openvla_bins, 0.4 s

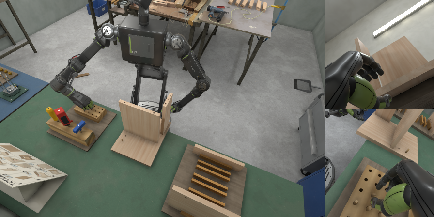R -456 -14 1130, 3 49 87, 91 35 -22, 7, tips 15 31 125, 16 63 125, 6 44 74, -10 40 66, -22 39 59. L 0 43 1227, -54 64 -55, -4 64 77, 42, tips 15 -18 124, 21 -75 125, 4 -75 125, -13 -76 121, -28 -78 110. Base. Camera 1778, 6 -64 -77

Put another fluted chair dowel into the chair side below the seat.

128 136 137 128 128 128 20 128 128 128 128 128 128 128 128 128 128 128 128 128 128 128 128 128 128 128 128 128 110 128 128 128 128 128 128 128 128 128 128 128 128 128 128 128 128 128 128
